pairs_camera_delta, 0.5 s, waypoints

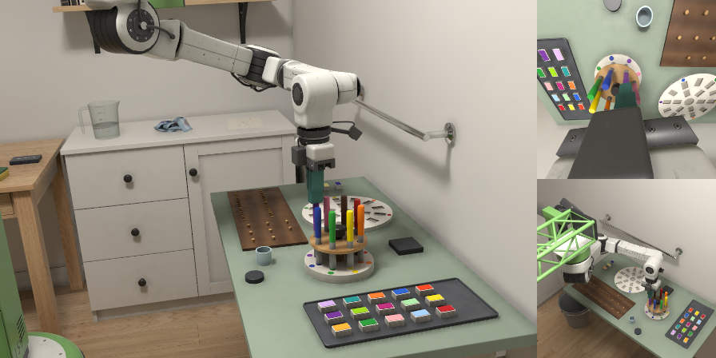R 100 38 1177, 5 95 32, -35 -28 89, 0. Base. Camera 1334, -5 -95 -32

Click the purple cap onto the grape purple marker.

position x=+0 y=+15 z=+5 rotation rx=+0.1 ry=+0.0 rz=+0.0
